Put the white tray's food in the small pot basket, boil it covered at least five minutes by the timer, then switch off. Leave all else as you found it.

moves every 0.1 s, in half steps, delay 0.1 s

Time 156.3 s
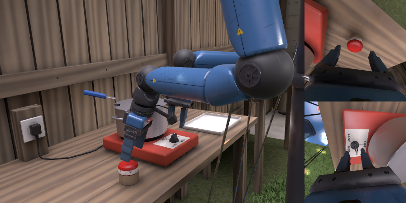C513 R517577477487598516412481543034e602519487 L479583434471595511466500406087e547518367

hold
hold
hold
hold
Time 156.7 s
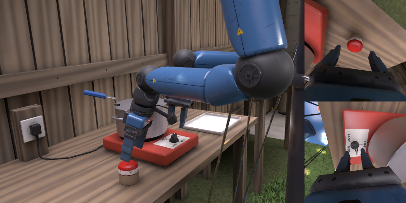C513 R517577477487598516412481543034e602519487 L479583434471595511466500406087e547518367

hold
hold
hold
hold
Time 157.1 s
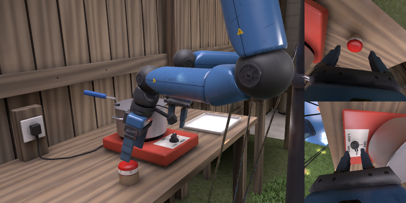C513 R517577477487598516412481543034e602519487 L479583434471595511466500406087e547518367

hold
hold
hold
hold
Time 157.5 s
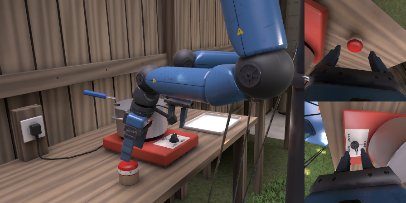C513 R517577477487598516412481543034e602519487 L479583434471595511466500406087e547518367

hold
hold
hold
hold
